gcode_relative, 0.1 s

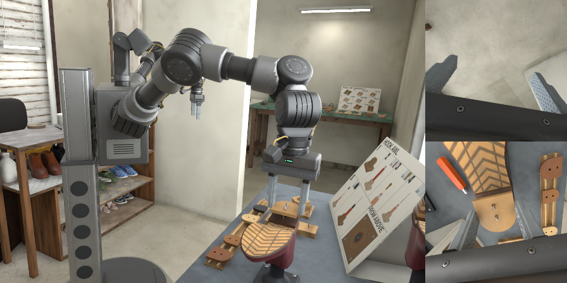R 369 -743 988, 0 0 -100, -72 69 0, 54. L 445 384 988, 0 0 -100, 0 100 0, 110. Base. Camera 24 -1283 1281, 29 92 -25, 96 -29 4

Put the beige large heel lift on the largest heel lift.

T1 G91 G1 X0.0 Y-0.1 Z-2.0 A0.0 B0.0 C0.0 S42.3
